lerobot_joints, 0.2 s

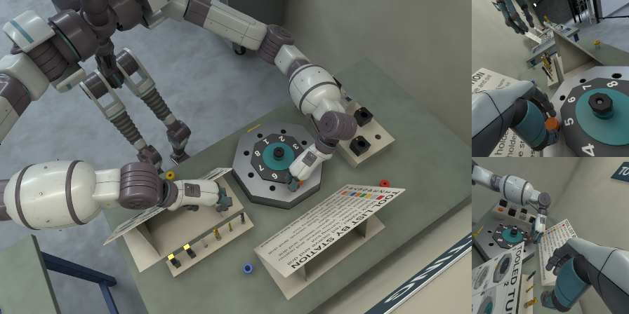R joints 135 55 -108 109 98 -47 3, 716 -157 291, 1 0 -100, 64 77 1, 46, tips 21 25 153, 34 91 155, 9 91 155. L joints 83 33 -49 75 90 -83 -61, 809 154 99, 1 -1 -100, 0 100 -1, 26, tips 22 -34 153, 34 -80 154, 9 -81 154. Torso joints 453. Base. Camera 1031 -276 1164, -37 28 -89, 71 70 -7
{"right_j1.pos": 135.5, "right_j2.pos": 55.1, "right_j3.pos": -108.0, "right_j4.pos": 109.1, "right_j5.pos": 98.1, "right_j6.pos": -47.5, "right_j7.pos": 2.6, "right_grip.pos": 39, "right_thumb_x.pos": 20.8, "right_thumb_y.pos": 24.8, "right_thumb_z.pos": 153.0, "right_index_x.pos": 34.0, "right_index_y.pos": 91.1, "right_index_z.pos": 155.0, "right_middle_x.pos": 9.4, "right_middle_y.pos": 91.1, "right_middle_z.pos": 154.7, "left_j1.pos": 83.1, "left_j2.pos": 33.2, "left_j3.pos": -48.7, "left_j4.pos": 74.6, "left_j5.pos": 90.3, "left_j6.pos": -82.7, "left_j7.pos": -60.6, "left_grip.pos": 22, "left_thumb_x.pos": 21.8, "left_thumb_y.pos": -34.4, "left_thumb_z.pos": 152.9, "left_index_x.pos": 33.9, "left_index_y.pos": -80.3, "left_index_z.pos": 154.3, "left_middle_x.pos": 9.3, "left_middle_y.pos": -81.1, "left_middle_z.pos": 154.4, "t1.pos": 453.2, "forward.pos": 0.0, "left.pos": 0.0, "turn_left.pos": 0.0}

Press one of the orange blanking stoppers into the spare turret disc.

{"right_j1.pos": 135.5, "right_j2.pos": 55.1, "right_j3.pos": -108.0, "right_j4.pos": 109.1, "right_j5.pos": 98.1, "right_j6.pos": -47.5, "right_j7.pos": 2.6, "right_grip.pos": 39, "right_thumb_x.pos": 21.0, "right_thumb_y.pos": 24.5, "right_thumb_z.pos": 153.3, "right_index_x.pos": 33.9, "right_index_y.pos": 91.6, "right_index_z.pos": 155.2, "right_middle_x.pos": 9.5, "right_middle_y.pos": 91.2, "right_middle_z.pos": 154.7, "left_j1.pos": 82.6, "left_j2.pos": 32.9, "left_j3.pos": -48.8, "left_j4.pos": 74.0, "left_j5.pos": 90.0, "left_j6.pos": -82.3, "left_j7.pos": -61.1, "left_grip.pos": 10, "left_thumb_x.pos": 22.4, "left_thumb_y.pos": -42.3, "left_thumb_z.pos": 151.3, "left_index_x.pos": 33.3, "left_index_y.pos": -76.6, "left_index_z.pos": 153.3, "left_middle_x.pos": 9.2, "left_middle_y.pos": -77.5, "left_middle_z.pos": 153.5, "t1.pos": 453.2, "forward.pos": 0.1, "left.pos": 0.0, "turn_left.pos": 0.0}
